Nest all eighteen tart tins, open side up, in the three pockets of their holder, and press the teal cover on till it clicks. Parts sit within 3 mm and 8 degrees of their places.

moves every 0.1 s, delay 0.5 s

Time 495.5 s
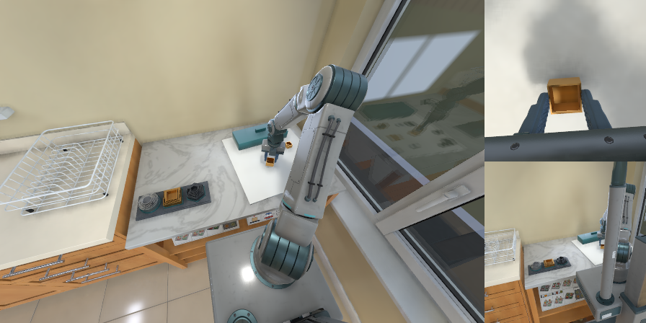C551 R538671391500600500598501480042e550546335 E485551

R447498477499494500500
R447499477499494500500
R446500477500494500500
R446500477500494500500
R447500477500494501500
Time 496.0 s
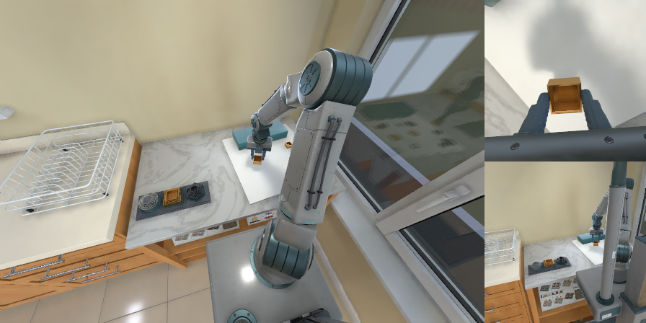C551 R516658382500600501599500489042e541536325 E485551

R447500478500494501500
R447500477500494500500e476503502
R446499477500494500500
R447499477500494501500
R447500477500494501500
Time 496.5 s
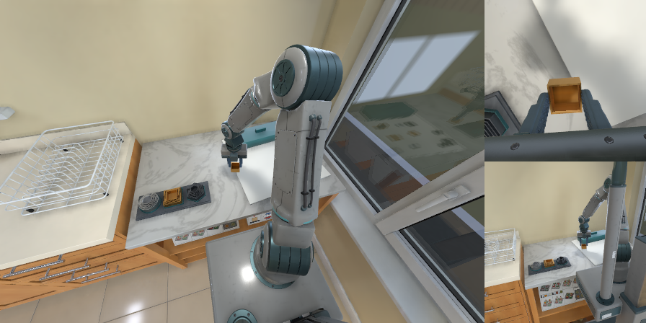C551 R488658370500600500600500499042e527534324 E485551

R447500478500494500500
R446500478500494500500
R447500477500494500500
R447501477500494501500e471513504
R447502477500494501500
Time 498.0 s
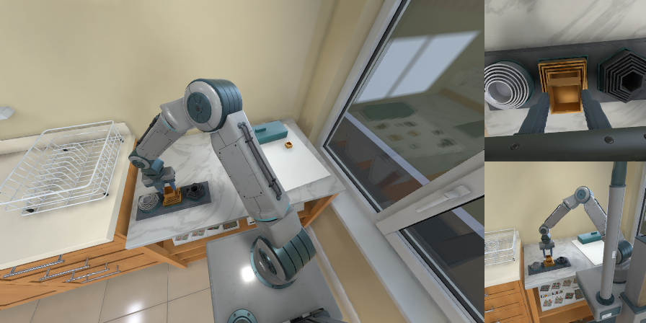C551 R417662339499600500596500527042e485547326 E485551

R500516500
R500515500
R500513500
R500507500
R500502500
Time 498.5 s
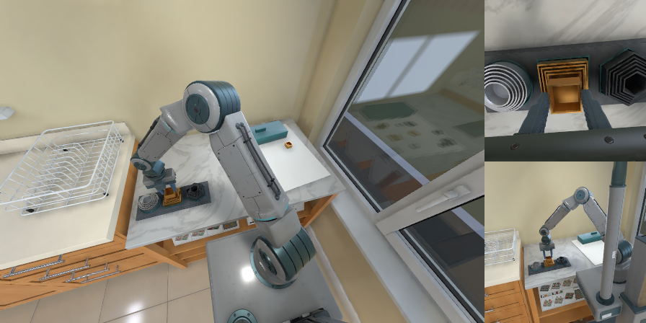C551 R417665339499600500596501528042e484548326 E485551

hold
hold
R500500500500500500510
R501500500500500500508
hold
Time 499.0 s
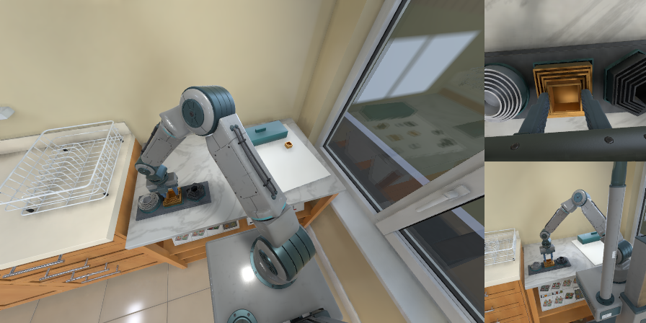C551 R417671339499600500596501528042e481552328 E485551

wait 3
R503489502
R509480505e515490500
R525481514
R541489523
R549494529500499500500
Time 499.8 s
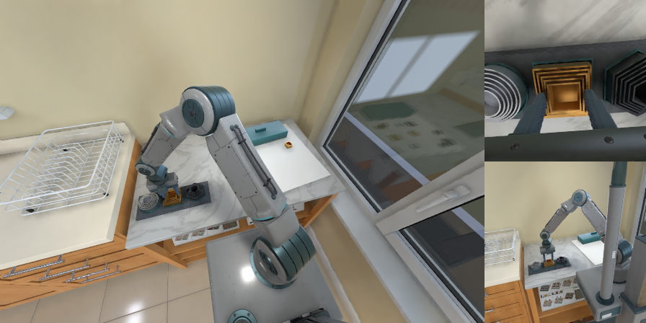C551 R417672339499600500596501528050e481552328 E485551

R551496530
R552499530500499499500
R552500530e535495508
R552500530500499499500
R552500530
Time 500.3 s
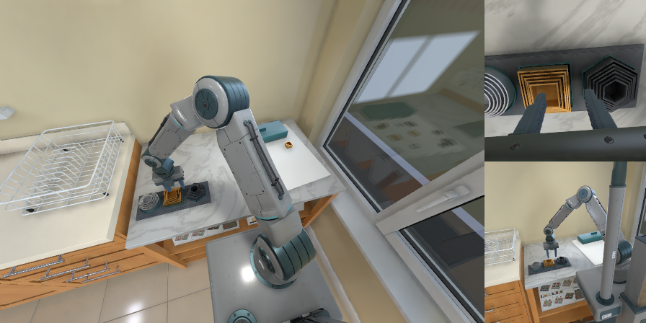C551 R427665344499600500596501528050e490546328 E485551

R551500529500499500500
R551500529
R552500530
R551500530500499499500e532503506
R551500530
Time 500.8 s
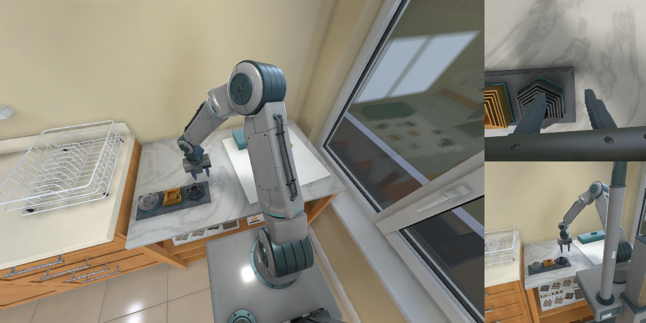C551 R454664360499600500596500529050e508542331 E485551

R551500530
R552500529
R552500530500499500500
R552500530
R551500530e530511506
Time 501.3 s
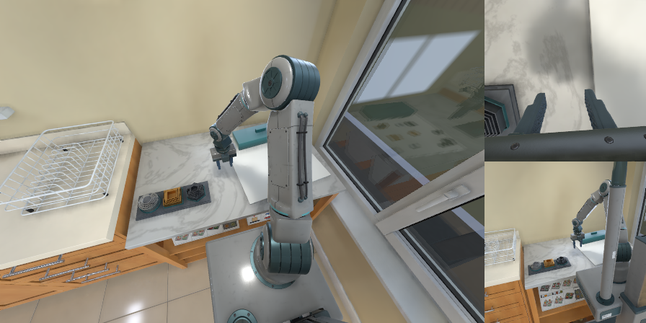C551 R480664376499600500595500531050e525541334 E485551

R551499530500499499500e530513506
R551500529
R552500529
R551500530
R551500530500499500500
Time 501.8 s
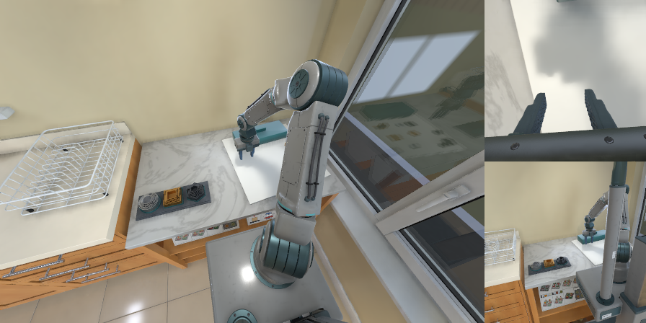C551 R507664391499600500595501532050e541545336 E485551

R551500529
R552500529e524524508
R551502529e523527509
R550507529501499500500
R547511527
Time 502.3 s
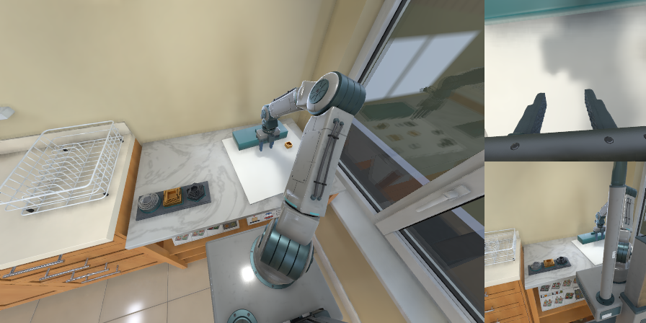C551 R534664407500600500594500533050e555552339 E485551

R535516520
R521518513
R509512506
hold
hold
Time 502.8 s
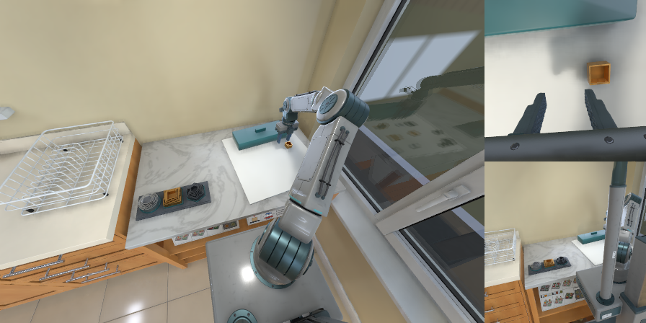C551 R561665422499600500594501535050e567566344 E485551

hold
hold
hold
R499500500
hold
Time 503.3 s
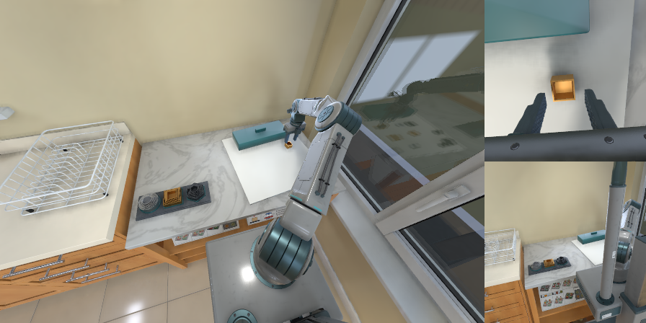C551 R572672428500600500594500535050e570575348 E485551

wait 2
R499506500500500500496
R498512500
R499515500
R500512500
R500508500
hold
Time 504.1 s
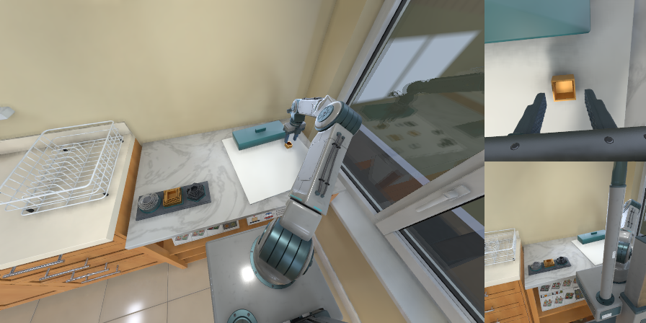C551 R571672429500600501594500535048e570575348 E485551

R500500500
hold
hold
hold
R500500500500500500481
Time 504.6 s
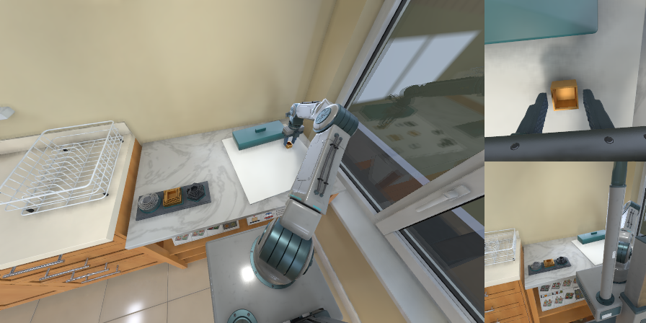C551 R571678429500600500594500535046e570578350 E485551

hold
hold
hold
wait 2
R500489500
R498476499
